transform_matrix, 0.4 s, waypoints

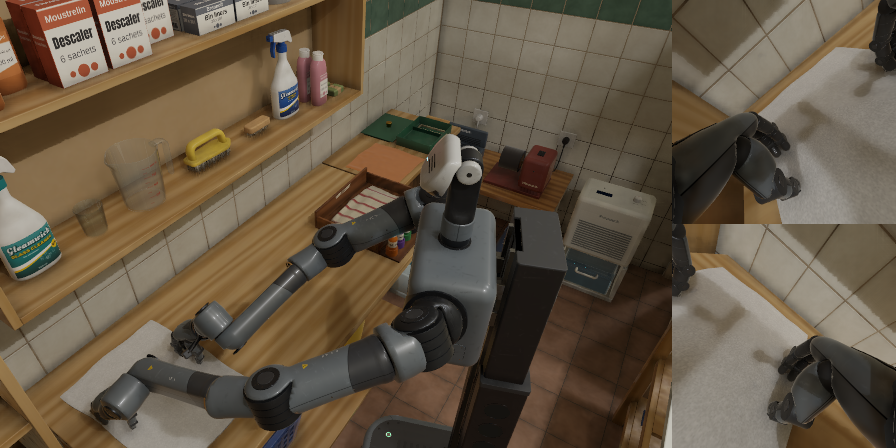R 683 111 848, 0 0 -100, 94 -35 0, 42, tips 17 18 123, 26 76 125, 6 76 124, -13 41 67. L 758 318 848, -1 0 -100, -94 35 1, 42, tips 17 -17 124, 26 -76 125, 6 -76 125, -15 -76 121. Base. Camera 102 841 1969, 18 -76 -62, -97 -23 0
right matrix: 0.351 0.936 -0.001 0.683 0.936 -0.351 0.002 0.111 0.001 -0.001 -1.000 0.848; gripper: 0.042; thumb: 0.017 0.018 0.123; index: 0.026 0.076 0.125; middle: 0.006 0.076 0.124; ring: -0.013 0.041 0.067
left matrix: -0.353 -0.936 -0.005 0.758 -0.936 0.353 0.002 0.318 0.000 0.006 -1.000 0.848; gripper: 0.042; thumb: 0.017 -0.017 0.124; index: 0.026 -0.076 0.125; middle: 0.006 -0.076 0.125; ring: -0.015 -0.076 0.121
base: 0.000 0.000 0.000

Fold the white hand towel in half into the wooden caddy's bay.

right matrix: 0.351 0.936 -0.001 0.683 0.936 -0.351 0.002 0.112 0.001 -0.002 -1.000 0.839; middle: 0.006 0.075 0.125
left matrix: -0.353 -0.936 -0.005 0.757 -0.936 0.353 0.002 0.318 0.000 0.005 -1.000 0.842
